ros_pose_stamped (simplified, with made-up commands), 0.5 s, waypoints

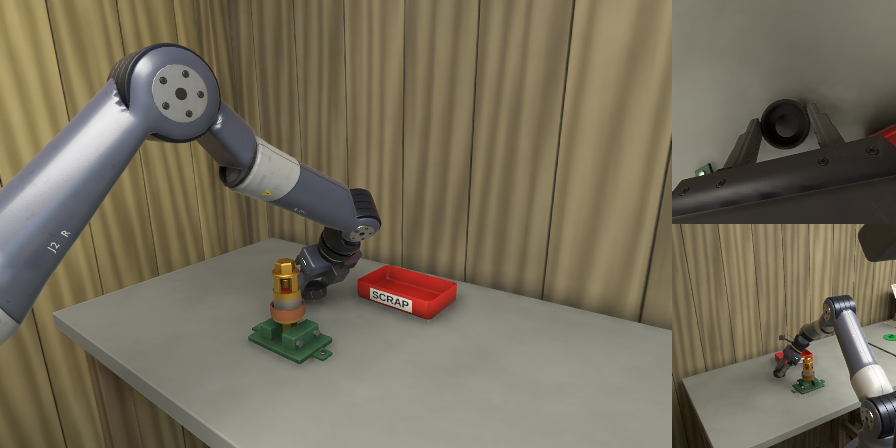R 639 -136 37, 35 55 -76, 84 -54 0, 57. Base. Camera -58 -477 374, 89 37 -27, 37 -93 -3
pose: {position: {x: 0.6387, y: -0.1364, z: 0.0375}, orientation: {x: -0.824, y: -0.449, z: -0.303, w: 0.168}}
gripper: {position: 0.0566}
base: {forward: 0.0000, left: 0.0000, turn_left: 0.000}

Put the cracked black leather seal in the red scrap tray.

pose: {position: {x: 0.6553, y: -0.1728, z: 0.0745}, orientation: {x: -0.893, y: -0.290, z: -0.328, w: 0.109}}
gripper: {position: 0.0502}
base: {forward: -0.0002, left: 0.0003, turn_left: 0.000}
